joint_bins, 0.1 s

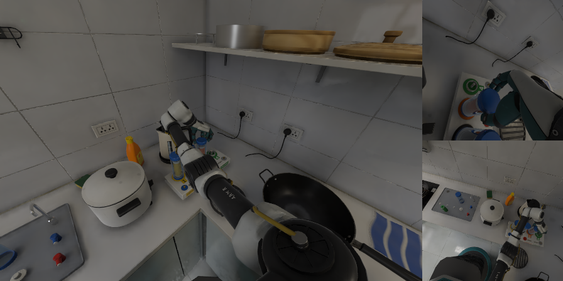R joints 63 17 43 -30 -107 87, 561 -500 1002, 0 0 -100, -36 -93 0, 58, tips 15 10 124, 24 83 126, 6 82 126, -10 41 56, -22 41 52. Torso joints 347. Base. Head -45 34. Camera 74 -67 1465, 56 -59 -58, -71 -71 3

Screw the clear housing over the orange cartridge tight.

115 132 154 139 135 98 155 128 128 128 128 128 128 128 128 128 128 127 130 127 128 130 128 128 128 128 128 128
